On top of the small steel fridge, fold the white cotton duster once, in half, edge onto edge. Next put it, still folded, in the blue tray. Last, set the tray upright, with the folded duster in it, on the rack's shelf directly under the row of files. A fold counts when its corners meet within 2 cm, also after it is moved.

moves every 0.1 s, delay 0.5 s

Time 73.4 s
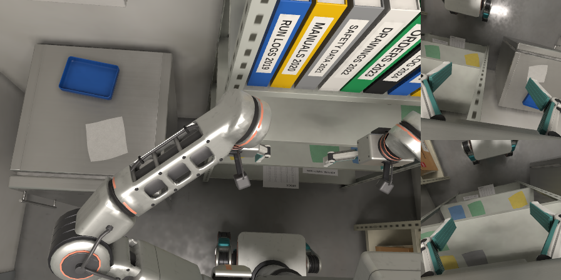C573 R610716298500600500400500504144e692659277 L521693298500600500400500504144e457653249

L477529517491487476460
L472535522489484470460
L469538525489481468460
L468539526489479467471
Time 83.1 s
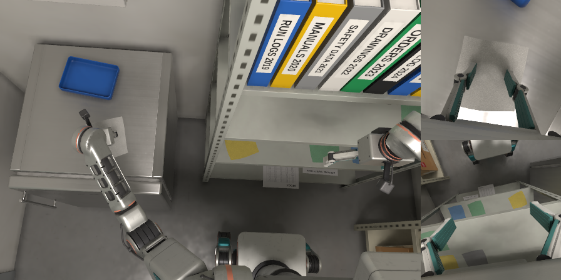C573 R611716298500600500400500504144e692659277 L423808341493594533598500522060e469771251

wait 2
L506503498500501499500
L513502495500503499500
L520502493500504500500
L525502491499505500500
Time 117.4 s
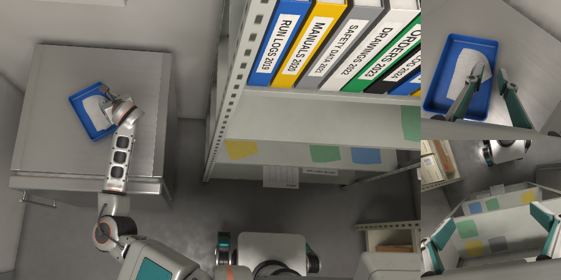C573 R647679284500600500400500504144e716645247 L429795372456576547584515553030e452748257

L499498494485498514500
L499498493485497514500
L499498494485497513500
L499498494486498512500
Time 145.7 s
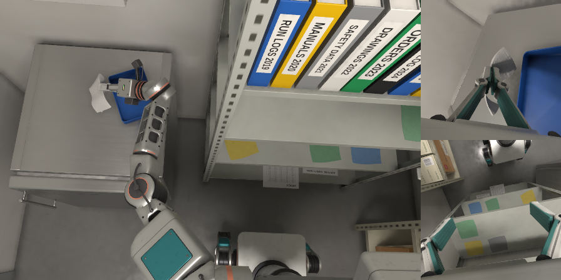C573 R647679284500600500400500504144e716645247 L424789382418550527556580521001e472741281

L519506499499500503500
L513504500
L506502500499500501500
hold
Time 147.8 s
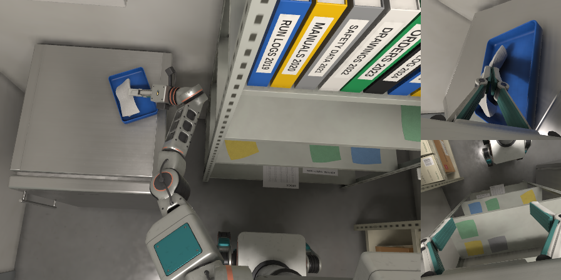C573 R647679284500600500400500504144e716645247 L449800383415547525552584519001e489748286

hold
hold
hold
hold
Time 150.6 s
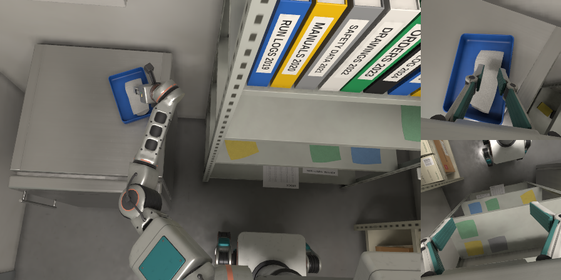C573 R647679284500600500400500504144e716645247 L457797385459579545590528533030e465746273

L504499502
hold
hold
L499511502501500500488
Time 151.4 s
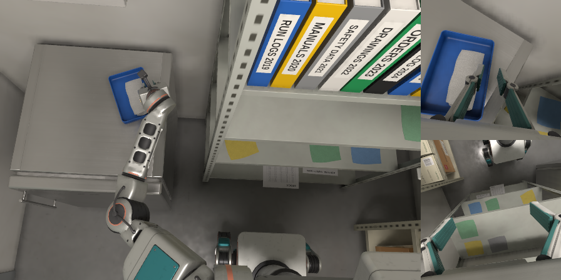C573 R647679284500600500400500504144e716645247 L464795387478577560594500534030e459747266

L499513501500500500483
hold
L499503500
hold
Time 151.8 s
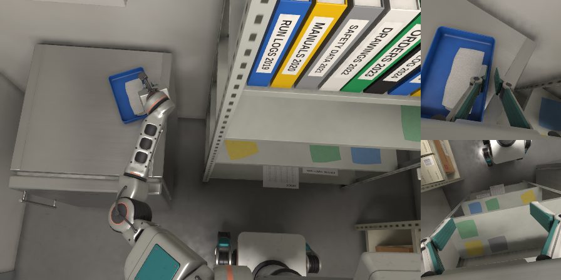C573 R647679284500600500400500504144e716645247 L463802389478576561594500534017e462750267

hold
L499499499
L499495499
L499485500
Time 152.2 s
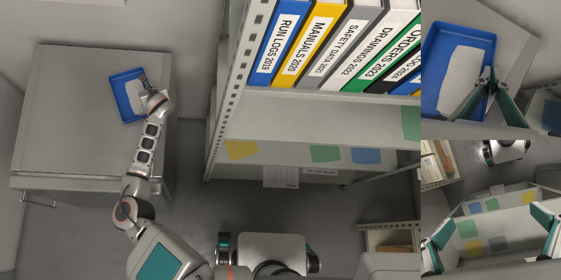C573 R648679284500600500400500504144e716645247 L463806390478576561594500534002e463751267

L500475500
L500468500
L500468500
L500477500
hold
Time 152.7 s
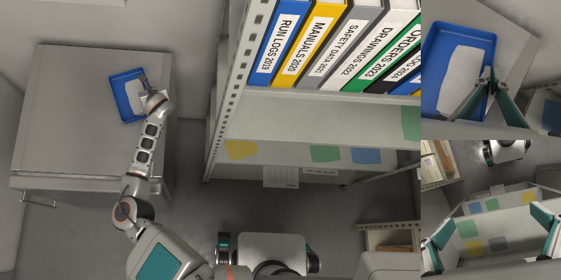C573 R647679284500600500400500504144e716645247 L462804390478576561594500534002e462750267

L500497500
hold
hold
L502490489
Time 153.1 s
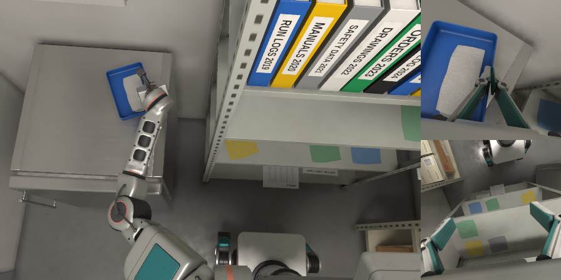C573 R647679284500600500400500504144e716645247 L462793390478576561594500534002e460747267

L505480477
L508468464
L511462457499499500500
L516459454
L520459453499499500500
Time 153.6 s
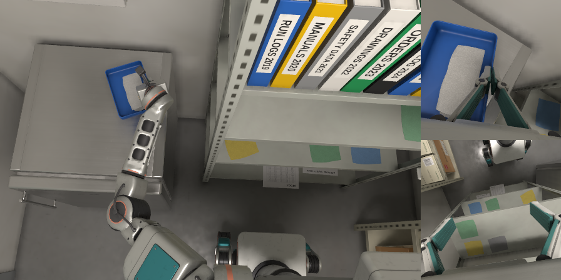C573 R647679284500600500400500504144e716645247 L462793389478576561594500534002e459746267

L524460453499498500500
L528462453
L532464455499497500500
L535466456499496500500
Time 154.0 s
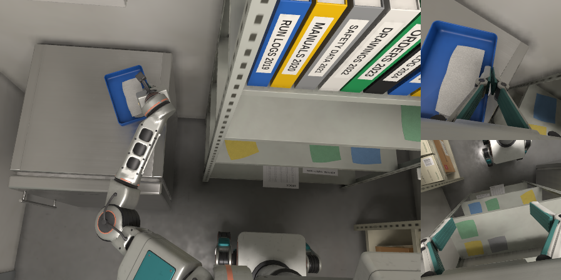C573 R647679284500600500400500504144e716645247 L465781377478576561594500535002e449742257

L539470457499494500500
L542474456499493500500
L545478457498491500500
L547481458499490500500
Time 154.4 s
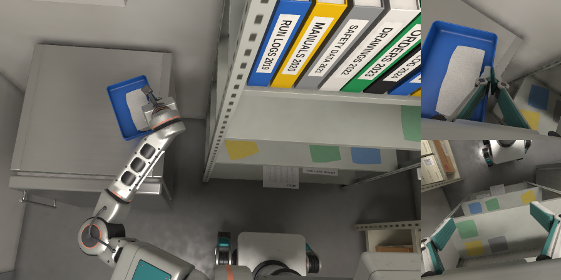C573 R647679284500600500400500504144e716645247 L473767360476576561593500537002e443735251

L545485462499490500500
L544489465499491500500
L541493467499491500500
L541496468499490500500
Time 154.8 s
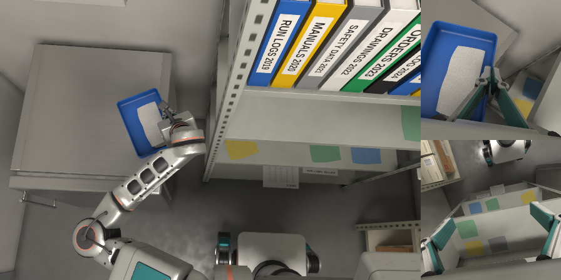C573 R647679284500600500400500504144e716645247 L487756343472576559590499543002e444732255

L541499468499490500500
L546501468499489500500
L551504466499488500500e556425546
L555507468499488500500e573423544
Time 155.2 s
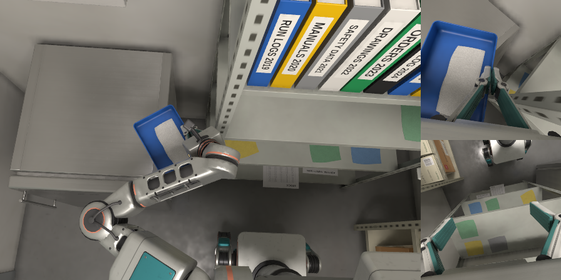C573 R647679284500600500400500504144e716645247 L503751329466576555584499554002e450722267

L556509472499488501500e583431538
L559511481499490500500e585452532
L561513489499492500500e582476527
L562514500
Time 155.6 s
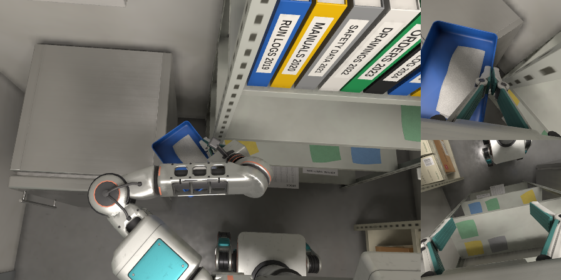C573 R647679284500600500400500504144e716645247 L518752317459576550577499564002e464699283

L561515509
L558514521499501499500
L555513531499503499500e542527512
L550512541500505499500e530536511
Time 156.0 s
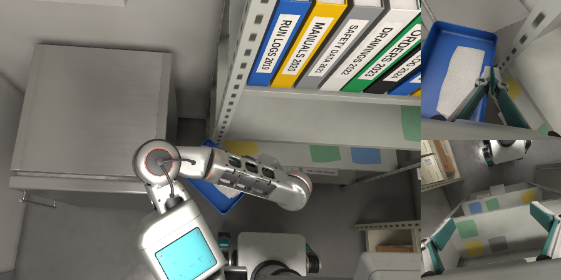C573 R648679284500600500400500504144e716644247 L539755308452576544567500574002e495679295

L544511548500506499500e525539509
L538509553501507499500e520533506
L534507557501508499500e517532504
L529506561501509499500
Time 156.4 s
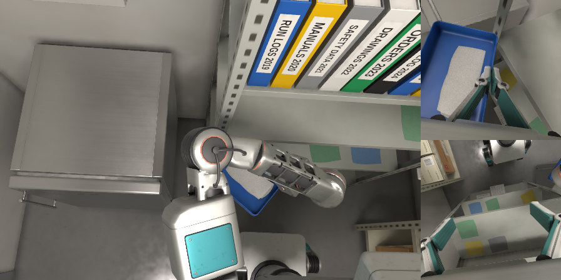C573 R648679284500600500400500504144e716645247 L558759310450576542565501576002e513681298

L524505563501509499500
L518504565501508499500
L514504566501508500500
L509504566501507500500
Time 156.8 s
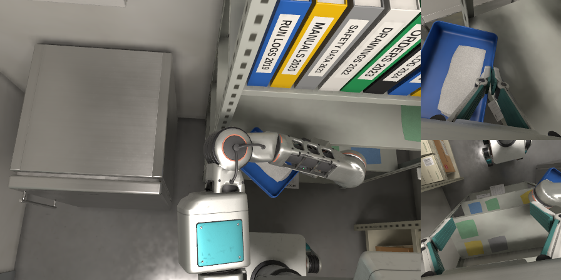C573 R647679284500600500400500504144e716644247 L577764328453577544570501572002e526695301

L507503566502507500500e521529495
L503503564502507500500e523518495
L501504560502506500500e526509494
L499506547502505500500
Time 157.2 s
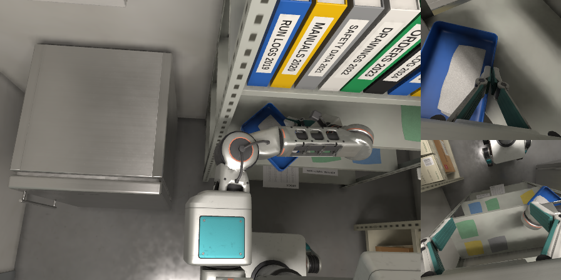C573 R647679284500600500400500504144e716645247 L586766350458577548576501565002e532709301

L499509533502504500500
L498512518
L498515508
L498515502
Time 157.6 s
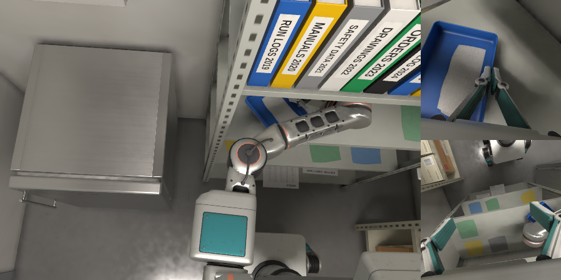C573 R647679284500600500400500504144e716644247 L590767372461577550580501560002e542716299

L498512501
L499508500
L499506500499500500500
hold
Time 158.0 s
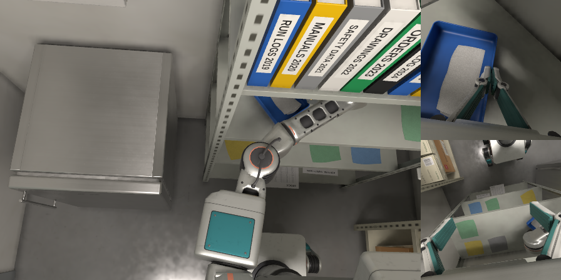C573 R647679284500600500400500504144e716645247 L591770383464577553582500557002e547718298

hold
hold
L499504501499500500511
L500501502
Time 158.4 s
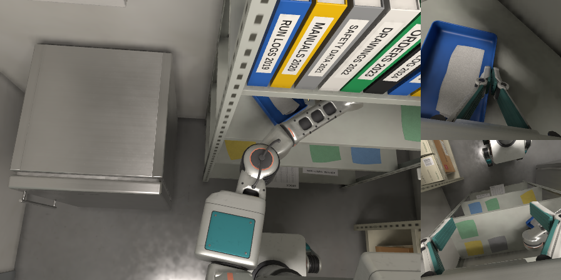C573 R647679284500600500400500504144e716645247 L590773383464576554583500556002e547719297

L500497502
L500492501500500500517
L501482497500500500500
L504477493500500500504
L508479486
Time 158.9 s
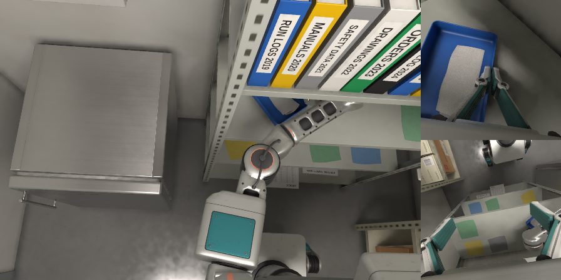C573 R647679284500600500400500504144e716645247 L590773383464576554583500556002e548719297

L512486478500500500506
L516491468
L518492461500500500505e496499502
L522492456e501497501
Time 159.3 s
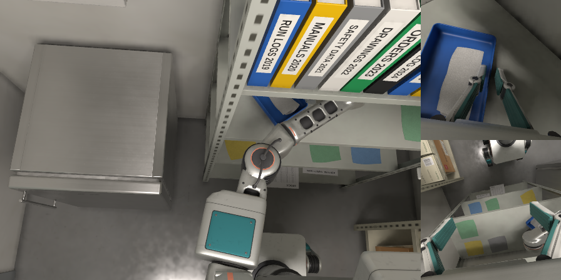C573 R647679284500600500400500504144e716645247 L591769383464576553583500556023e547717298

L524493453499499500506
L525493450
L526493449499499501505
L526493449
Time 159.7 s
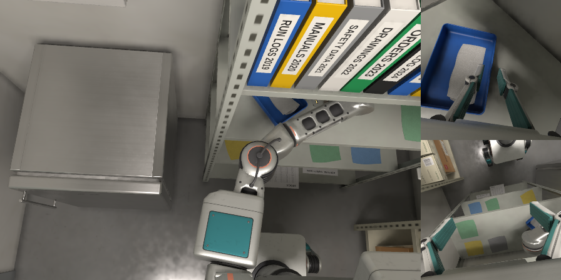C573 R647679284500600500400500504144e716645247 L595764375464576554583500556034e545716298

L526494450499500501504e518469496
L523494455
L519495463
L511498476
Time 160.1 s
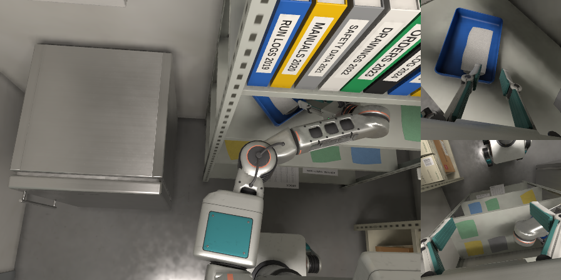C573 R647679284500600500400500504144e716645247 L603761357464576554583499556045e546714298

L505499489
hold
hold
hold
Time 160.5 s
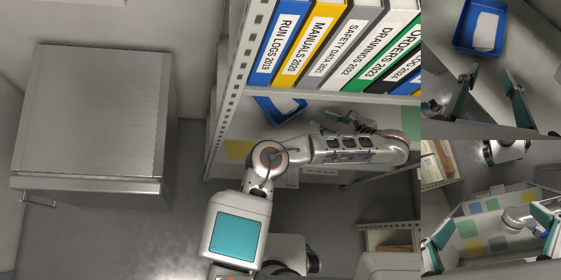C573 R647679284500600500400500504144e716644247 L611759340464576554583500556050e552705297

hold
hold
hold
hold
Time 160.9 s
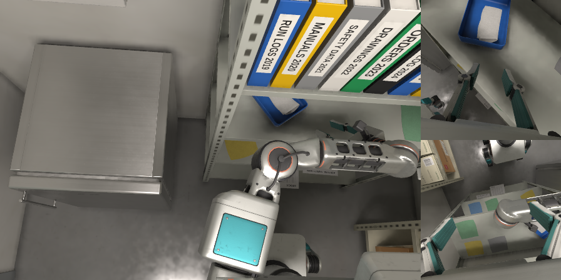C573 R647679284500600500400500504144e717644247 L613758336464576553583500556050e553703296

hold
hold
hold
hold
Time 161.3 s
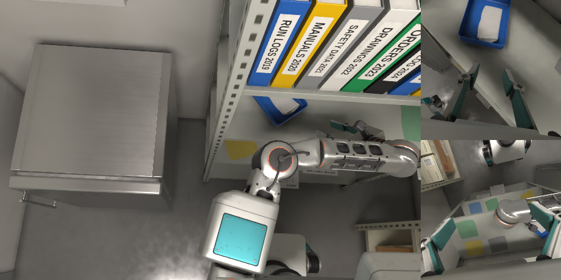C573 R647679284500600500400500504144e717644247 L613758336464576553583500556050e553703296

hold
hold
hold
hold
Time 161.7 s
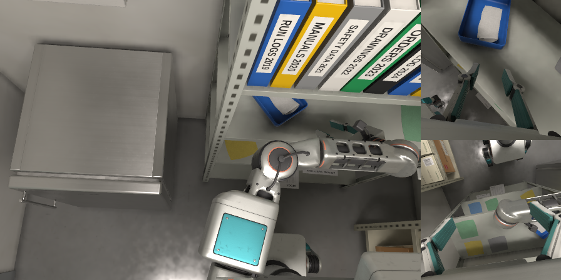C573 R647679284500600500400500504144e717644247 L613758336464577553583500556050e553703296

done
